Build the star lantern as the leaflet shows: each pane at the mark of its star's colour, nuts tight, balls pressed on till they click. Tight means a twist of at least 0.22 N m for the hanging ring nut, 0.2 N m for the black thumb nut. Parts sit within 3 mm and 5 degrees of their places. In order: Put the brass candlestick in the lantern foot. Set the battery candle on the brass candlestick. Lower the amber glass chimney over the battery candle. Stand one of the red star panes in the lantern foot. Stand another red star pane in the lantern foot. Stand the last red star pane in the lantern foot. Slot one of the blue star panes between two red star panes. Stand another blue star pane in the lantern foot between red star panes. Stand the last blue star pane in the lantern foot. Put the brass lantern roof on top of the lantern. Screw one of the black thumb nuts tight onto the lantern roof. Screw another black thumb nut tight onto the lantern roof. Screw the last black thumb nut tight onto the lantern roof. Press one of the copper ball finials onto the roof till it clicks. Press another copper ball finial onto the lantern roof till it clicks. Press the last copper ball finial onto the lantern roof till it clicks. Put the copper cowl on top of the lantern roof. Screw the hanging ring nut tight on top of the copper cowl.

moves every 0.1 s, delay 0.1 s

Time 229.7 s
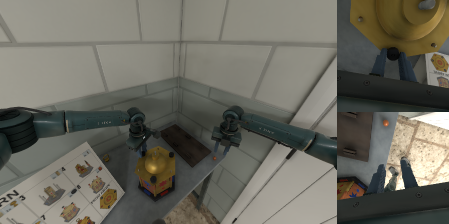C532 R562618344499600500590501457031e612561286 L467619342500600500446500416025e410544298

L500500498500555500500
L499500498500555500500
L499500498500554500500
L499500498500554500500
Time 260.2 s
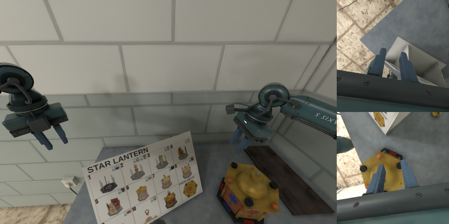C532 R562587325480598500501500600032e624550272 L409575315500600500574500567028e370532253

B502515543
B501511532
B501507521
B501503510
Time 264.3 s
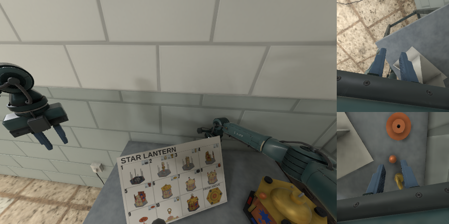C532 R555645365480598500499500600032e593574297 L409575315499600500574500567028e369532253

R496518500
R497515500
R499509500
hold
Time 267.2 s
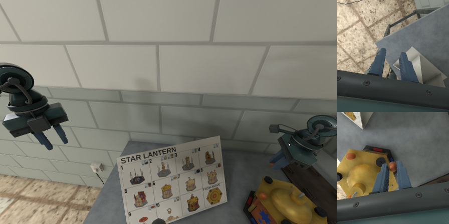C532 R604605317482598509541499591017e633544242 L409575315500600500574500567028e369532253

R530500472e498486470
R522519479e498491482
R512526489e499496494
R504522496500500500500e500500502
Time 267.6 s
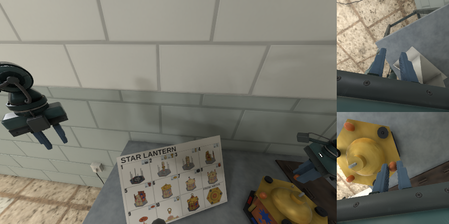C532 R616606306482598509542500591017e633536229 L409574315500600500574500567028e369532253

R500513499e501504501
R500504500e500502502
hold
hold
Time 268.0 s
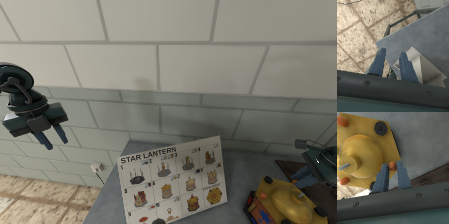C532 R617611306482598509542500591017e633536229 L409575315499600500574501567028e369532254

hold
R502506500
R503511500
R502509500500500501500
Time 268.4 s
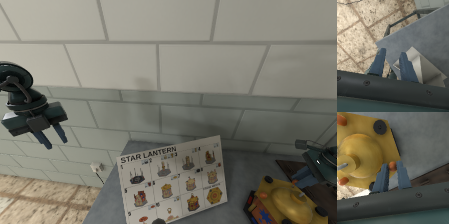C532 R617613306482598509542500591017e633536229 L409574315500600500574500567028e369532254

hold
R500500500501500500500
hold
hold
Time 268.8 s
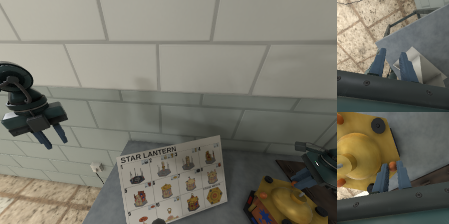C532 R617614306482598509542499591017e633536230 L409574315499600500574500567028e369532254

hold
R500501500
R500503500
R500505500
R501505500
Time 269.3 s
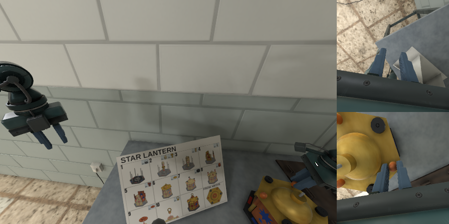C532 R617615306482598509542499591017e633536230 L409574315499600500574500567028e369532254

R501505500
R500505500
R500503500499500499500
hold
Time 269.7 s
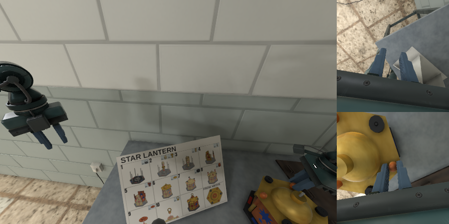C532 R618617306482598509542499591017e633537230 L409574315499600500574500567028e369532254

hold
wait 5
R501503500
R501505500
R500507500
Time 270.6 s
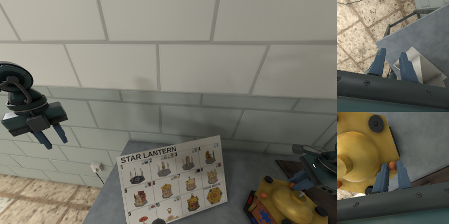C532 R618617306482598509542499591017e633537231 L409574315500600500574500567028e370532254

R500509500500500500500
hold
R501507499
hold
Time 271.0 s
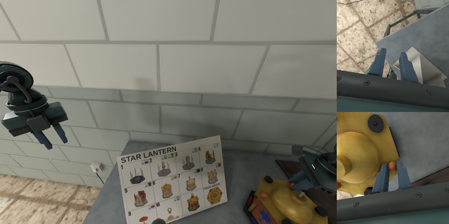C532 R618618306482598509542499591017e633537231 L409574315500600500574500567028e370532254

hold
R501503500
R501501500
hold
R501500500
hold
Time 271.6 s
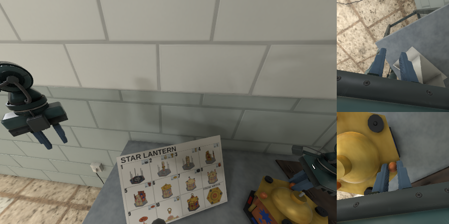C532 R618618306482598509542499591017e633537231 L409574315500600500574500567028e370532253

hold
R501499500
hold
hold
R501499500500500500514
R501499500500500500511
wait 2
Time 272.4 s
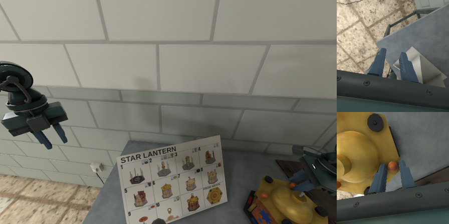C532 R618618306482598509542499591030e633537231 L409574315499600500574500567028e369532254

R499494500
R499483500
R500471500
R500461500
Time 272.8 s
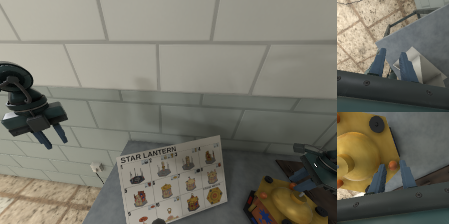C532 R618615306482598509542499591028e633536230 L409574315499600500574501567028e369532253

R499454499
R498452499e499499492
R491454498e500502495
R480458496
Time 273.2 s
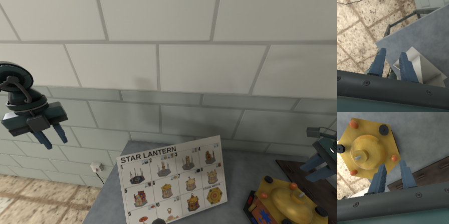C532 R617596306482598509542499591028e632534226 L409574315499600500574500567028e369532254

R466469493
R454483491
R448493496501498502505
R446499505502496506500
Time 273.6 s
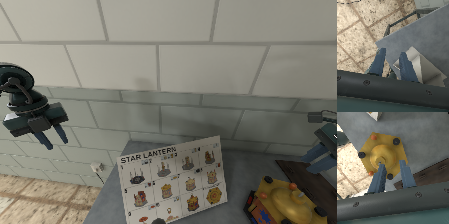C532 R603583303482598509542499591028e632535225 L409575315499600500574501567028e369532253

R446500516503493510500
R448500525504491512500
R451499531505490514504
R452498533504490516500
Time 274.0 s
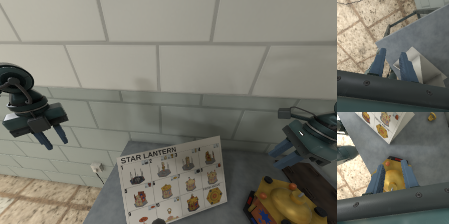C532 R580582309470595511533499594033e633540237 L409575315499600500574501567028e369532253

R454498535504490515500
R456499538504490514500
R460499541503492512504e483519549
R465499545502495509500e479516549
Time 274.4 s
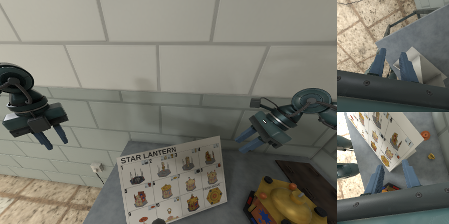C532 R560581324448585510518499598037e630550257 L409575315499600500574501567028e369532253

R471499548501497505500
R476499550
R479501551501500500500
R480504551
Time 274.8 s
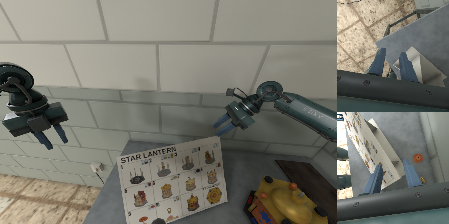C532 R547580344440580507512500599041e619556279 L409575315499600500574501567028e369532253

R482511547
R485522541
R491533530
R496541517
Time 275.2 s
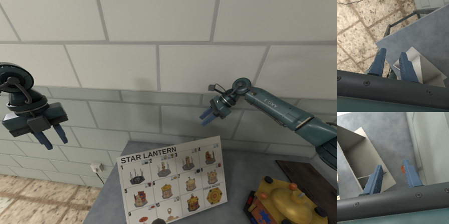C532 R538585364440580507512500599041e604558294 L409575315499600500574501567028e369532253

R499544508
R501545503501500500500
R502545501
R501545500
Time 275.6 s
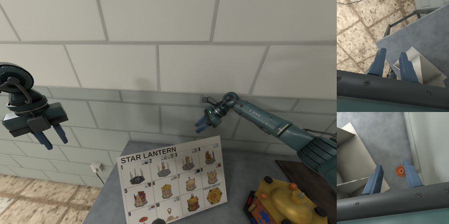C532 R537603369440580508512500599041e600565296 L409575315499600500574500567028e369532253

R500545500
R500544500
R500544500
R500543500
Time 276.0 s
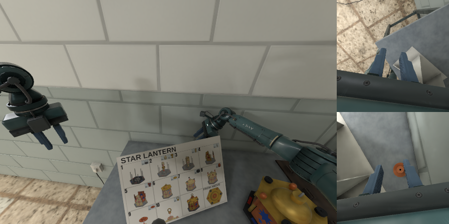C532 R537623369440580508512500599041e597573295 L409575315499600500574500567028e369532253

R501537500
R501529501
R500518501
R500507500
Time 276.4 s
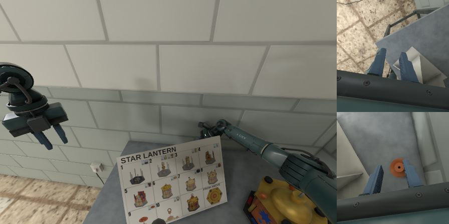C532 R537639369440580508512500599041e592580294 L409575315499600500574500567028e369532253

hold
hold
R499511503
R498522506
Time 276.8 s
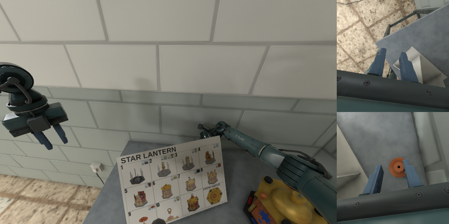C532 R537641369440580508512499599041e591580294 L409575315499600500574500567028e369532253

R498526506
R500521506501500500500
R500512504
hold
